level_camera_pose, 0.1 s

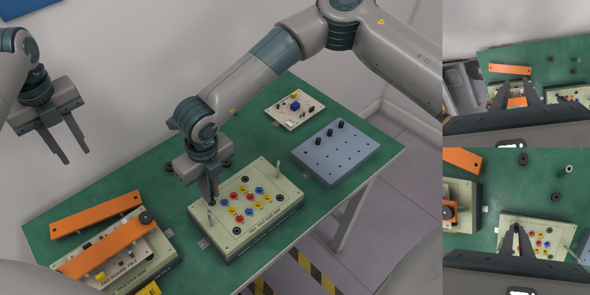R -80 716 447, 0 100 0, 79 0 61, 13. L -362 559 468, 0 100 0, 79 0 61, 35. Base. Camera 819, -6 77 64, 100 7 0
R480679362500600500579500561013 L409640367500600500579500561035 B500500500

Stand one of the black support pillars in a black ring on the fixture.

R480680362500600500579500561000
